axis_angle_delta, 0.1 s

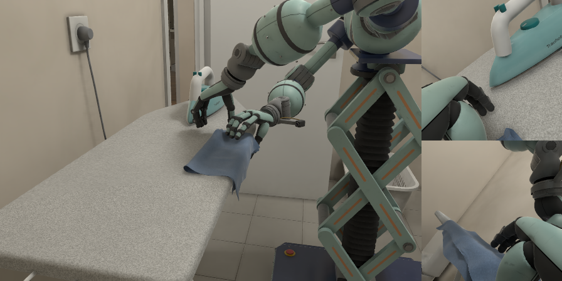R 403 394 864, 34 66 -67, 30 60 74, 88, tips 15 -4 124, 21 98 125, 4 98 125, -12 99 121. L 485 361 910, -3 -10 -99, -97 26 0, 68, tips 16 -6 125, 21 -89 126, 4 -90 125, -13 -90 122. Camera 264 1332 1214, 22 -91 -34, -97 -24 0

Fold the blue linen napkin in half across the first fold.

right position: 0.2 -0.1 -0.1; rotation: 0.20 0.91 -0.37 0.4; gripper: 8.7; thumb: 0.0 0.0 0.0; index: 0.0 0.0 0.0; middle: 0.0 0.0 0.0; ring: -0.1 -0.1 0.0
left position: 0.9 0.4 2.4; rotation: 0.22 -0.84 0.50 0.9; gripper: 7.8; thumb: 0.0 0.9 -0.1; index: 0.0 -0.2 0.0; middle: 0.0 0.0 0.0; ring: 0.1 -0.1 0.0
